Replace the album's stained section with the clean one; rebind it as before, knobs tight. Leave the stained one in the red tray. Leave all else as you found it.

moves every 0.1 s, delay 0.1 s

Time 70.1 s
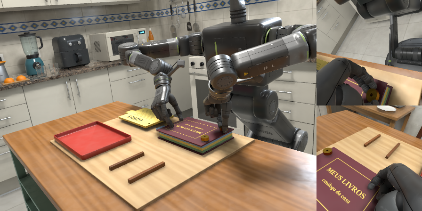C517 R503587481540588475446500416033t515514625i515580625m506544574r490540567l478539560e458533583 L539586455501600500518500402017t515470624i524438625m506437625r490459558l479460553e613520422

Rt495501499 L501499501499446501500t502488497i499507498m500505498r500499498l500499499e547493503
L500499501500452500500m500506498l500499499
L500499500500458500500r499499499e526488506
L500500500499462500500r499498499
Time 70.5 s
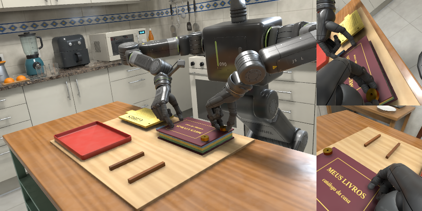C517 R503587481540588475446500416033t515514624i515580625m506544574r490540567l478539560e459532583 L539586455501600500578500437016t514469624i524438625m506437625r490458556l478459551e629516424

L500500501499465500500
Rt495500500 L500500501500468500500
L500500501500469500500e506504501
L500500501500468500500e504517498
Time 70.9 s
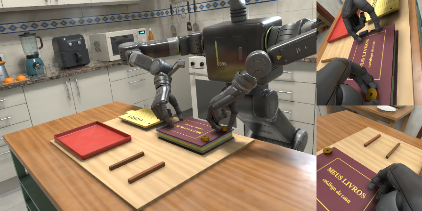C517 R503587481540588474446500416033t515514624i515580625m506544574r490540567l478539560e458533583 L539586455500600500598500480016t514469624i524438625m506437625r490457556l478458551e633513426

L500500500500464500500e500525495
Re500503501 L500500500500462500500e491522494
L500500500500458500500
Rt496500501 L500499500500454500500
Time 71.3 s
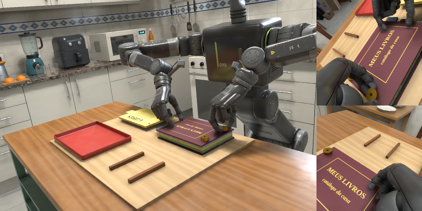C517 R503587481540588475446500416033t515514624i515580625m506544574r490540567l478539560e458533583 L539586455500600500594500534016t514469624i524438625m506437625r490457556l478458551e629521424

L500500500499451499500
L500500500499447499500e435495498
L500499500500445500500
L500499499500444500500e437495509
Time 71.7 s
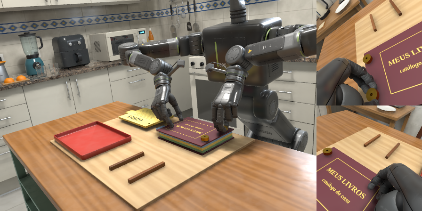C517 R502587481540588475446500416033t515514625i515580625m506544574r490540567l478539560e458533583 L539586455500600500545500589016t515469624i524438625m506438625r490457556l478458551e605520423

L500500500500444499500t502488496i498508497m500504498e441482515
L500500500499444499500e446466522
Rt496500499 L501499500499447499500e458463525
L501499500500455500500e473471520
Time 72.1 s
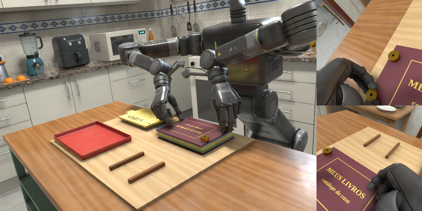C517 R502587481540588475446500416033t515514625i515580625m506544574r490540567l478539560e458532583 L539586455500600500468500595016t515469624i524439625m506438624r490457556l478458551e583509431

L501499500500466500500e482482515
L501498500500482500500t502490497i499507498m500503499
Lt502492498i499505499m500502500
hold
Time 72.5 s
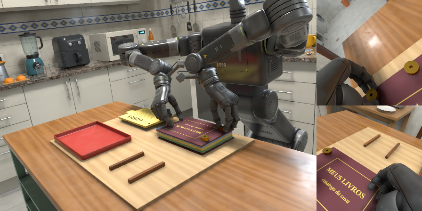C517 R502587481540588474446500416034t516513624i515580625m506544574r490540567l478539560e458533583 L539586455500600500440500580017t514469624i524438625m506437625r490457556l478458551e579504435

L501499500
Lt501495499i499503499m500502500
L501499500500501500500t500499500i500501500m500500499
L501499500500507500500t500501500i500499500m500499500
L501499500500519500500t500501500i500498500m500498500
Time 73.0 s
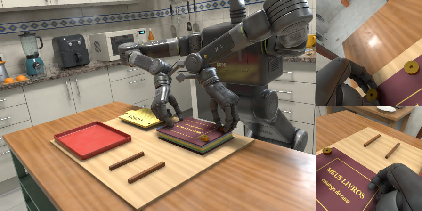C517 R502587481540588474446500416034t516513624i515580625m506544574r490540567l478539560e458533583 L539586455500600500442500581019t514471624i524438625m506437625r490457556l478458551e579504434

L501498500500532500500t500502500i500498500m500498500e513491497
L501498500500545500500t500502500i500497500m500497500
L501498500500552500500t500504500i500494500m500496500r500502502l500501501
L502498500501555500500t500505500m500496500r500501504l501503503e545496487
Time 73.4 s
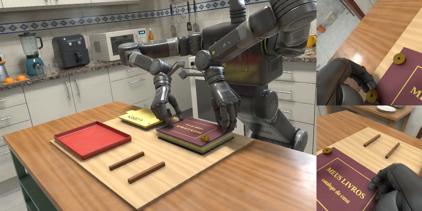C517 R502587481540588474446500416034t516513624i515580625m506544574r490540567l478539560e458533583 L539586455501600500491500600024t515473624i524435625m506434625r490457556l478458551e588501432

Rt495500500 L501499501501556500500t500503500r500503504l501502505
L501499501500556501500t500501500r500501506l500501503e564516484
L501499500500555501500r500500504l500500502
L501499500500553500500r500500504l500500502
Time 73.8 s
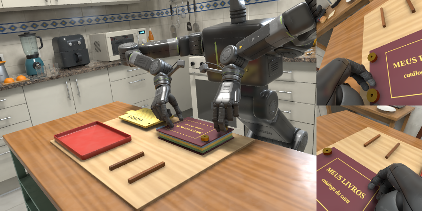C517 R502587481540588474446500416034t516513624i515580625m506544574r490540567l478539560e458533583 L539585455501600500566500575032t515477624i524430625m506431625r490460562l478461556e614506426

L501499500500549500500
L500499500501542500500r500500502l501500502e536503504
L499499500501536500500r500500502l501500502
L499499500501533501500
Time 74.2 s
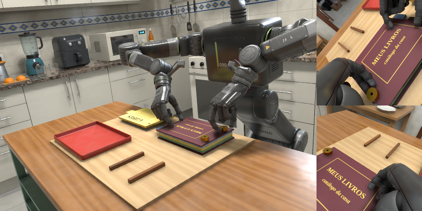C517 R503587481540588475446500416033t515514624i515580625m506544574r490540567l478539560e458533583 L540585455501600500599499516032t515477624i524430625m506430625r490460565l479461558e630507427

L499499499500531501500l500500501
L499499499500529501500l500500501e503506499
Rt496500500 L499499500500528500500e502519495
L500500500500528500500e502526493
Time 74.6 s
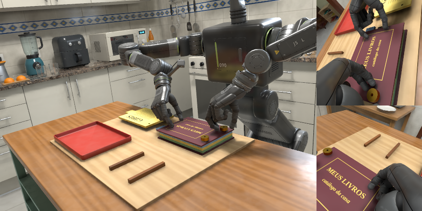C517 R503587481540588475446500416033t515514624i515580625m506544574r490540567l478539560e458533583 L539585455500600500597500478032t515477624i524430625m506430625r490460566l479461559e631507427

L501500500500533500500e497531492
Re500503501 L501499501500539500500e488532492
L500499501500543500500
L499499501500548500500
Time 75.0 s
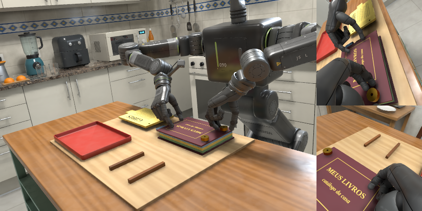C517 R503587481540588475446500416033t515514624i515580625m506544574r490540567l478539560e458533583 L540585455500600500571500429032t515477624i524430625m506430625r490460566l479461560e627521423

L499499501500554500500
Rt497500500 L500499501501556500500e452504498
L500500501500556500500
L500500501500556500500e449498505
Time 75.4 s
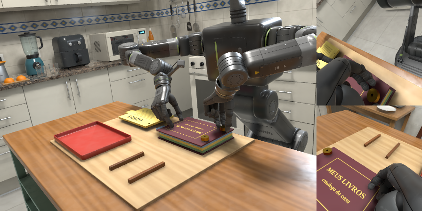C517 R503587481540588475446500416033t515513624i515580625m506544574r490540567l478539560e458533583 L539585455500600501501501400032t515477624i524430625m506430625r490460566l479461560e608524422

L500499500499556500500e450492509
L501499500499556500500e455491511
L501499500499556500500
L501500500499555500500e466494512
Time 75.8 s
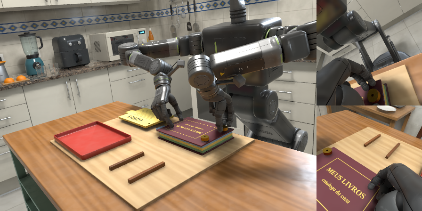C517 R502587481540588475446500416034t516513624i515580625m506544574r490540567l478539560e458533583 L539585455500600501427500432032t515477624i524430625m506430625r490460566l479461560e589522426

L500500500499554500500e471486513
L500500500499548500500e478482512
L501500500499536500500
L501501500500520500500
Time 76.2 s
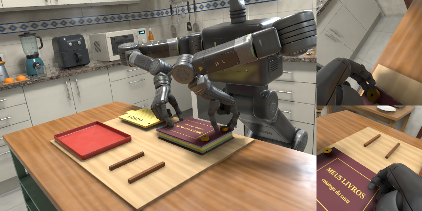C517 R502587481540588475446500416033t516513624i515580625m506544574r490540567l478539560e458533583 L539586455500600500400500498032t515477624i524430625m506430625r490460566l479461560e580517430

hold
Rt496500500
hold
Lt500497500i500504500m500503500
